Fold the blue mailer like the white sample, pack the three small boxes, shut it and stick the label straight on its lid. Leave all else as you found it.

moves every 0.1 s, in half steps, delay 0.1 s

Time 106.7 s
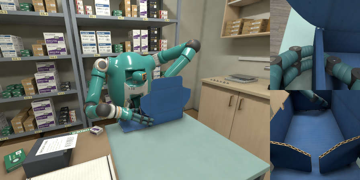C517 R508589411588534533536499407126t500424645i512573646m488572647e418594450 L560589422525562426406497465004t500513644i512492644m488491644e594497478

L500506503484498492500t500481490i500511496m500512496
L497508502481496491500t500484492i500508496m500509497e466518466
L496506501480496492500t500486493i500506497m500506498e409482445
L497506500477496489500t500489495i500504498m500503499e390482439
L496510498477494485500m500504499e409516445
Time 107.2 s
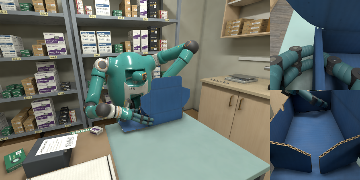C517 R508589411588534533537496407126t500424645i512572646m488572647e418593450 L560589422529554421407497464005t500513644i512491645m488492644e586497472

L499514498479494488500t500490496i500505498m500506498e442538458
L499516498t500491497m500506498e466546466
L499516498485492489500i500505498
Lt500491496i500504498m500505498
Lt500491496
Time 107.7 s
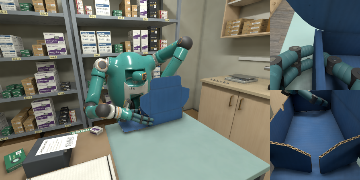C517 R508589411588534533537495407126t500424645i512572646m488572647e418594450 L560588422530550418407498465006t500514645i512491645m488491645e577493468

Rt500527507i500490503m500466506 Lt500492496
Rt500509503i500497501m500489503
Rt500499500i500501500m500501500 Lt500492497
Rt500499500 Lt500491497
hold
hold
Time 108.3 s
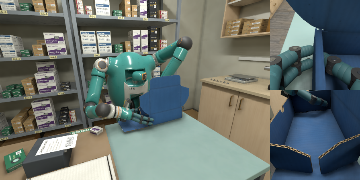C517 R508589411588534533536497407126t500421643i512575646m488575646e418594450 L560588423530549418407498464005t500513644i512491645m488491645e577493468

hold
Rt500503502i500499501
Rm500497502
Rt500504502m500496502
Ri500498501
Rt500505502m500495502 L499520496
Rt500505502 L499522496
Rt500505502m500494502 L499526496
Rt500505502 L499530496
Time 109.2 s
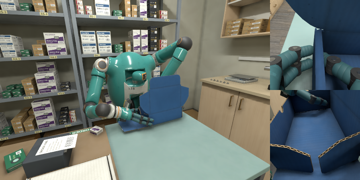C517 R508589411588534533535499406126t500422644i512575646m488575646e418594450 L560588423530548418407498464005t500513644i512491645m488491645e576493467

Rt500505502i500497501m500493502 L499532496e468554466
L499532496
Rt500505502
Ri500497501m500493502
Rt500506503m500496502
Rt500509504i500495502m500495502 Lt500489495i500507497m500508497
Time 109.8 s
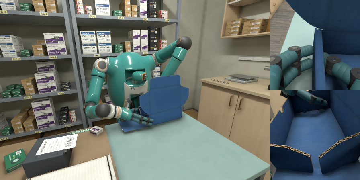C517 R508589411588534533536500407126t500423644i512575646m488576646e418594450 L560588423530549418407498464005t500513644i512491645m488491645e576493467

Rt500511504i500494502m500493502 L500526497t500480490i500514494m500515494
Rt500509503i500495502m500493502 L503518498t500474485i500519491m500520490
Rt500507503i500496502m500495502 L504512499t500474484i500519491m500520490
Ri500495502m500494503 L506506498t500473484i500519491m500521490
Rt500506502i500496501m500495502 L506506498m500520490
Rt500508503i500494502m500492503
hold
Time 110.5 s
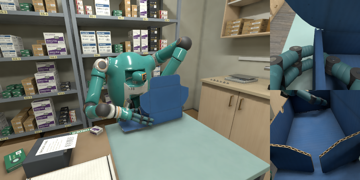C517 R508588411588534533536499407126t500423645i512575646m488576646e418594450 L560588423531547418407499464003t500512644i512492645m488492645e575493467

Rt500505502i500496501m500494502
Rt500504502i500497501m500495502 L504514495
R500504500t500503501i500498501m500496501 L504520495e480534480
Rt500503501 L505526497e476536477
Rt500502501i500498501m500497501 L505530497e475540476
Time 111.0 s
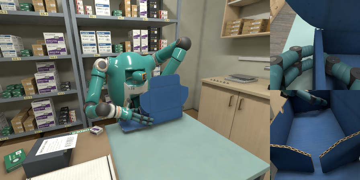C517 R508588411588534533536498407126t500423644i512575646m488576645e418593450 L560588423531546417407498464003t500512644i512492645m488492645e574493467

Rt500503502i500496502m500495503 L505530497
Rt500507503i500493503m500491504
Rt500509504i500492503m500490504
hold
Rt500507503i500493503m500492503 Lt500479489i500515493m500515493
Ri500494502 L503526498t500493497i500505498m500505498
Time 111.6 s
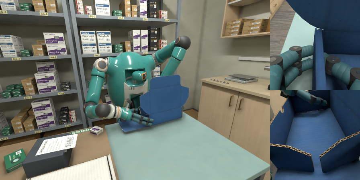C517 R508589411588534533536500407126t500423645i512575646m488576646e418593450 L560588423530549418407498464003t500512644i512492645m488492645e574492467

Rt500506502i500495502m500493502 Lt500501500i500499500m500499500
L502526496t500502500i500498500m500498500
Rt500505502m500494502 Lt500503500i500497500m500497500
Rt500507503i500494502m500491503
Rt500506503m500492503 Li500498500
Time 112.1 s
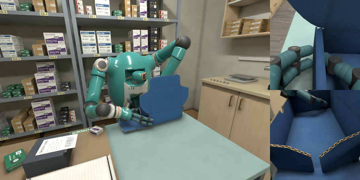C517 R508589411588534533535499406126t500423644i512575646m488576646e418593450 L560589423530549418407498464009t500516645i512489645m488489645e574492467

hold
Ri500495502 Lt500499499
Ri500496502m500493503
Rm500494503
Rt500506502 L504526495
Rt500507502i500494502m500491503 L504530495
Rt500506502i500495502m500492503 L504536495t500498499
Rt500505502m500493502 L504540495e470568462
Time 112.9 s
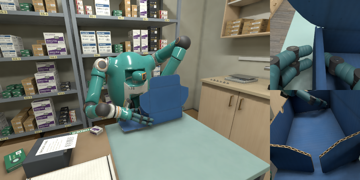C517 R508589411588534533535499406126t500423644i512575646m488576646e418593450 L560589423530549418407498464012t500517644i512488645m488488645e574492467

Rt500503502i500497501m500495502 L504544495e466570460
Ri500497501 L502546496t500498500e468572462
R502502496500500500500m500496502 L502502496500500500500
hold
hold
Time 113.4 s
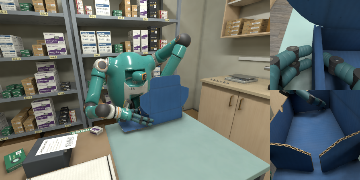C517 R508589411588533533536499407126t500422644i512575646m488576646e418594450 L560588423527555421406496465012t500517644i512488645m488488645e574489469

hold
hold
Rt500505502i500496502m500493502 Lt500498499
Lt500501499i500496500m500495500
Ri500495502 L499506498502498499500t500508500i500490501m500490501e506508498
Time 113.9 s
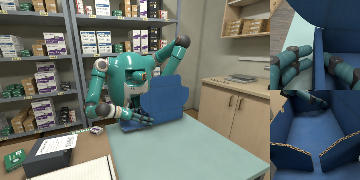C517 R508588411588534533535498406126t500422645i512575646m488576646e418594450 L560588422530550419407497464011t500517644i512488645m488488645e573490467

Rt500506502 L496506498507498500500t500510500i500490501m500490501e512504503
Rt500507503i500494502m500493503 L495504496508496501500t500510501i500492501m500492501e513500505
Rt500508503i500493502m500492503 L495500496508496501500t500507501e512498506
Rt500509504i500493503m500491504 L495500496510496500500e510498507
Rt500508503i500494502m500492503 L495502496510498500500
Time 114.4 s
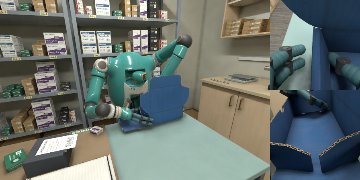C517 R508589411588534533535499406126t500423644i512574646m488575646e418594450 L559589422531556423407499463034t500529645i512477646m488477646e576490469

Rt500507503i500495502m500493503 L496502498e508498504
Rt500505502i500496501m500494502 L498504501503500500500t500499500
Rt500504502m500495502 Lt500498500
Ri500498501m500496501
Rt500504501m500497501 Lt500497500
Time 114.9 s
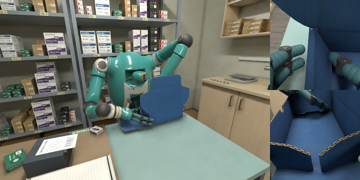C517 R508589411588534533535499406126t500422644i512574646m488575646e418594450 L559588422531559425408500462035t500530645i512477646m488477646e578489470

Rt500504502i500499501 Lt500497500
Ri500497501 Lt500496500
Rt500507503i500493502m500493502 L501504502
Rt500508503i500494502 Lt500497500
L500504500
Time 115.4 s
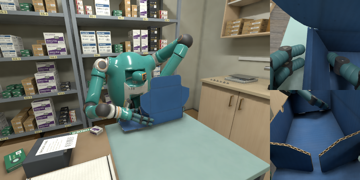C517 R508589411588534533535499406126t500422644i512574646m488575646e418594450 L559589422531559425407500462032t500527646i512477646m488477646e578489470

Rt500507502i500497501m500495502
Rt500505502m500496502
R500502497t500503502i500498501m500497502 L500502497
R503502490t500502501i500498501 L504502492e512506503
R506500484i500499501m500498501 L507500485e522510506
R507500483 L509500481e522510506
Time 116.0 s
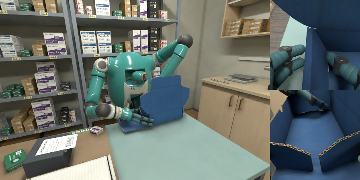C517 R508589410588534533535499406126t500422644i512575646m488575646e418593449 L559589421531559425407500462031t500525646i512477646m488477646e579490470

R507502483t500504502i500498501m500497501 L509502481t500500499e519510506
R506500484t500505502i500495502m500495502 L508500484e516510506
R505500487 L505502487497500500500e517516503
Rt500504502 L503510493493498497500e514530495
Ri500496501m500496501 L502512496490498497500e507536490
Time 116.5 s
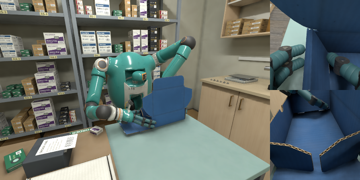C517 R510589406588534533535499406126t500423644i512575646m488575646e421591446 L561589417531558425407500462032t500526645i512477646m488477646e584493472

Ri500497501m500497501 L502516499489500495500
Ri500498501m500498501 L502522499488500494500
L503528500485498493500
Rt500505502i500496501m500496501 L504530502484498494500
Rm500497501
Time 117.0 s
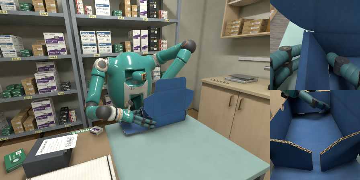C517 R510589406588534533535499406126t500423645i512576646m488575646e421591446 L560590415534552422408500461032t500526645i512477646m488477646e584499469

Rt500504501i500497501
Rt500505502i500496502
Rt500504502i500497502 Li500501500
Rt500506503i500493503m500495502 L511518505t500496500i500504500m500505500
R502500499t500505502i500494502m500496501 L512518506
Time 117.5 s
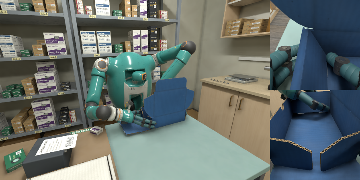C517 R510589406588534533535499406126t500423645i512576646m488575646e421592446 L560591415535552422409500459032t500526645i512476646m488476646e583500469

R502502499i500495502m500497501 L515520507i500499500
R503504498t500504501i500496501 L515520507t500499501m500499500
R502504499t500503501i500497501m500499500 L516520508t500493498i500507498m500507498
R502504499i500498501 L517522507t500484494i500515496m500514495e500528493
L520522508t500476489i500521493m500521492e497524492
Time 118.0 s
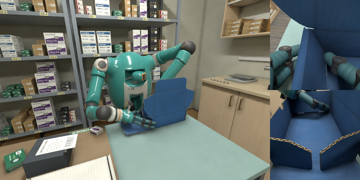C517 R510590405588533533535499406126t500423644i512575646m488574646e421592446 L560591415536552423409501458025t500520645i512478646m488479647e583500469

L519522509t500481491e497524490
Rt500502501i500499500m500500501 L517522507t500485493i500519493m500519493e496526488
R503502498 L517522507t500488495i500519493m500519493e496526488
L517522507e497528490
Rt500504502i500499501m500498501
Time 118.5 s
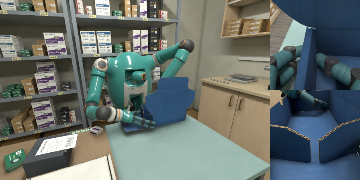C517 R510590405588533533535499406126t500422644i512575646m488575646e421592446 L562591416537553424410501457006t500508641i512484646m488485646e581497468

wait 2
Rt500505502i500498500
hold
Ri500499500
Rt500504502
Rm500499500
hold
Rm500498500
Rt500503501m500499500 L513522505t500485491i500521491m500521490
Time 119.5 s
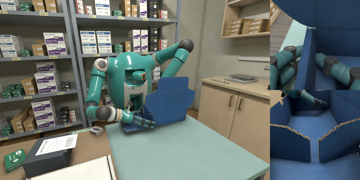C517 R510590405588533533535498406126t500422644i512575646m488575646e421591446 L562591416537553424410501456005t500507641i512484646m488485646e580497468

Rt500501500i500499500m500500501 L510522503t500484491i500522491m500522490
Rt500499499i500501499m500502499 L504522502t500482490i500523490m500523489
Rm500501500 L500520500i500523490
Ri500501500 L497520500
L493520497
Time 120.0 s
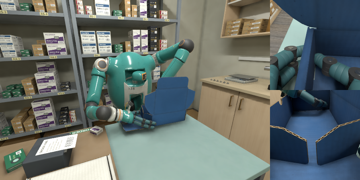C517 R510590406588534533535499406126t500418642i512575645m488576646e421592446 L561591416537553424410501457003t500505640i512485646m488486646e580497468

Rt500503502 L493518497m500523489
Rt500505503 L496516498
Rt500510505i500499500m500497501 L497514500
Rt500514506i500496501m500494502 L500514500
Rt500517507i500494502m500491503 L500512500
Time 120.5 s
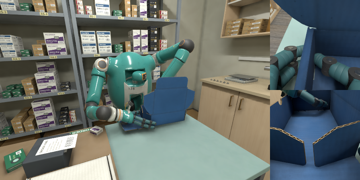C517 R510590406588534533536499407126t500417641i512575646m488575646e421592447 L561591416536553423409501458003t500505640i512485646m488485646e580497468

Rt500508504i500500501m500501500 L500514500
Rt500507504i500502500m500502499
Rt500508504m500503499
Rt500510505
Rt500512505m500501500
Rt500513505
Rt500513505m500499500
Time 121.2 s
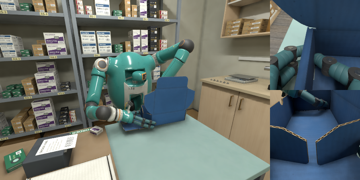C517 R510590406588534533536499407126t500419643i512574647m488575646e421592446 L561591416537552423409501458003t500505640i512484646m488485646e580497468

Rt500513505
Rt500513505m500498501
Rt500514505i500499500m500498501 L497518500
Rt500514505 L497522500
Rt500515505 L497526500
Rm500497501 L497528500
Ri500498501 L497530500
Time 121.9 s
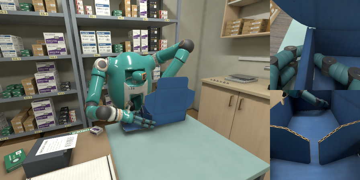C517 R510590406588534534536499407126t500423644i512575646m488575646e421591446 L561591416537553424410501457003t500505640i512484646m488485646e580497468

Rt500514505 L497532500
Rt500514505i500497501
hold
Rt500515505i500496501m500496501
Rt500515506
Ri500496502
Rt500516506
Rm500496502 Lt500491495i500514495m500514495
Ri500495502 L500532500t500499500i500502500m500502500
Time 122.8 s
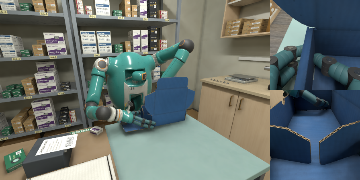C517 R510590406588534534537499407126t500424645i512575646m488574646e421591446 L561591416537553424410501457003t500504640i512484646m488485646e580497468

L503532500t500501500i500499500m500499500
Rt500517506 Lt500503500i500499500m500499500
L506530501
Ri500494502m500495502 Lm500502499
Rt500517505
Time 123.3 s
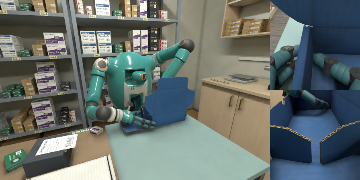C517 R510590406588534534537499407126t500424646i512576646m488575646e421591446 L560592416534554423409500460011t500507640i512478647m488479647e581497468

Li500504498m500504498
Ri500493503m500494502 Li500505498m500505498
hold
Ri500492503 Li500506498m500506498
Rm500493503 Li500507498
Ri500491503 Lm500507498
L507528503481502491500i500508498e481548474
Ri500491503 L507526503477504489500m500507498e473548470
L507526503473504487500i500508498m500508498e464552467
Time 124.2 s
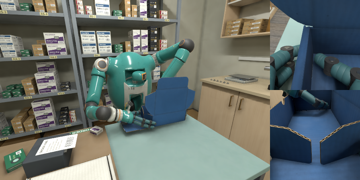C517 R510590406588534534537499407126t500425645i512575646m488575646e421591446 L561591416534554423409500459011t500507640i512479647m488480647e580497468

Rm500492502 L507528503471502487500i500509497e453554462
Ri500491503 L507528503471504487500m500509497e446556460
Rm500492503 L505532504471504487500i500510497e450562457
L505534504471506487500m500509497e458568461
Le471570467
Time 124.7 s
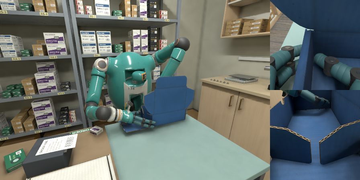C517 R510590406588534534537496407126t500424645i512575646m488575646e421592446 L561589416537546420409500458010t500507640i512480646m488481647e572494465

Rt500517506i500491504 Li500510497m500509497
Rt500518506
Lm500510497
Rm500492503 Li500511497
Ri500490503
Rm500491503 L505536504487508492500t500507502i500507497m500506497
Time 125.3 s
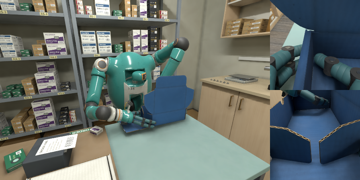C517 R510590406588534533537495407126t500424645i512575647m488575646e421592446 L561589416538545419410499457009t500507640i512480647m488481647e571494465

Rt500519506 L506520505500508497500t500511503i500506497
Ri500490503 L507504507508506501500t500512504i500505497m500505497e527494513
L506490505510506503500t500509503m500505498e543488526
L500486503511506505500t500506503i500504499m500503499e539486526
Lt500505502i500501500m500501500
